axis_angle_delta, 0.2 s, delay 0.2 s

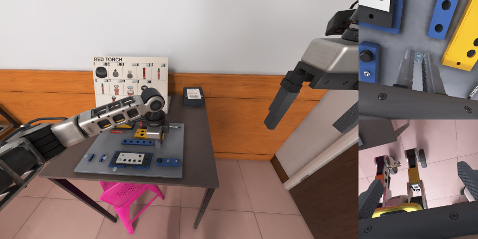R 301 -205 314, 0 0 -100, 0 -100 0, 110. L 453 108 41, 0 0 -100, 100 0 0, 14. Base. Camera 124 5 462, 75 5 -66, 6 -100 0

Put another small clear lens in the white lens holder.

left position: -0.8 1.2 3.1; rotation: 0.26 0.93 -0.26 0.1; gripper: 0.8
base: 0.0 0.0 0.0
